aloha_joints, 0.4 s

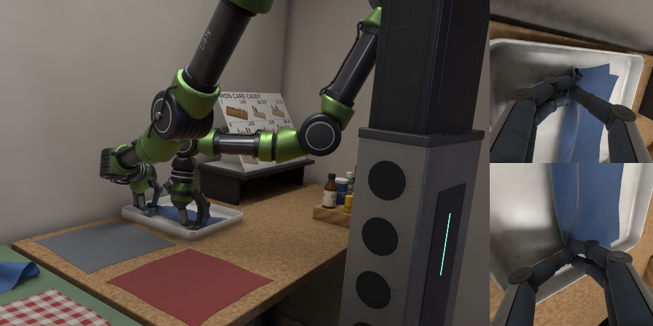R joints -36 16 72 9 -85 119, 471 8 828, 4 -52 -86, 12 -85 52, 0, tips 0 -6 143, 12 6 145, -12 5 145. L joints -3 29 40 76 -65 66, 666 36 829, 24 -44 -86, 13 -87 48, 0, tips 0 6 141, 12 -6 144, -12 -6 144. Torso joints 715. Base. Camera -419 752 1226, 69 -70 -19, -71 -71 6
[-0.047, 0.508, 0.693, 1.333, -1.139, 1.154, 0.00, 0.000, 0.006, 0.141, 0.012, -0.006, 0.144, -0.012, -0.006, 0.144, -0.630, 0.283, 1.249, 0.153, -1.484, 2.069, 0.00, 0.000, -0.006, 0.143, 0.012, 0.006, 0.145, -0.012, 0.005, 0.145, 0.715, 0.000, 0.000, 0.000]

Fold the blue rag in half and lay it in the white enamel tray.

[-0.047, 0.507, 0.697, 1.327, -1.139, 1.158, 0.00, 0.000, -0.006, 0.135, 0.012, 0.005, 0.139, -0.012, 0.004, 0.140, -0.627, 0.280, 1.256, 0.164, -1.482, 2.065, 0.00, 0.000, 0.008, 0.135, 0.012, -0.007, 0.139, -0.012, -0.006, 0.139, 0.715, 0.000, 0.000, 0.000]
